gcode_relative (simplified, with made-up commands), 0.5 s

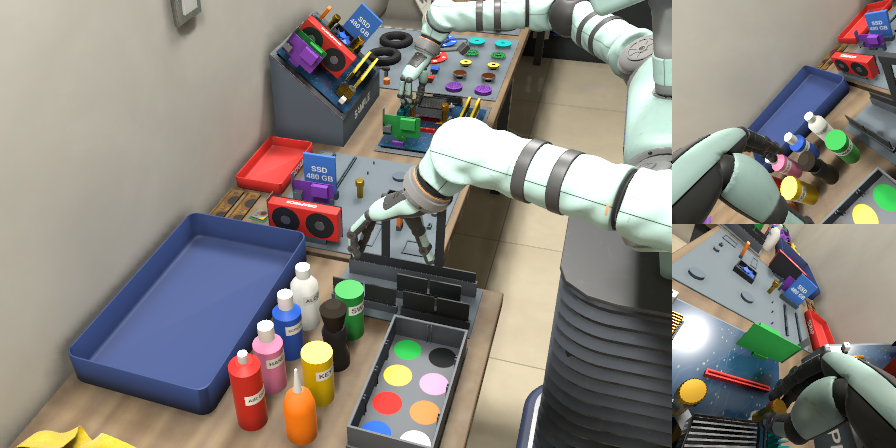R 602 -385 63, 0 0 -100, 52 85 -1, 11, tips 13 27 104, 20 50 105, 5 51 105. L 425 406 234, -6 0 -100, -100 -1 6, 81, tips 13 10 103, 18 -89 104, 3 -90 105. Base. Camera 215 1151 841, 30 -76 -58, -94 -34 -4

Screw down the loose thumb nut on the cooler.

T1 G91 G1 X1.0 Y1.1 Z-0.6 A-0.4 B0.1 C-55.0 S0.0
T1 M100 (thumb) 0.5 4.4 -2.4
T1 M100 (index) -0.3 -2.9 -1.9
T1 M100 (middle) -0.7 -1.7 -1.4
T2 G91 G1 X-0.1 Y0.2 Z-0.1
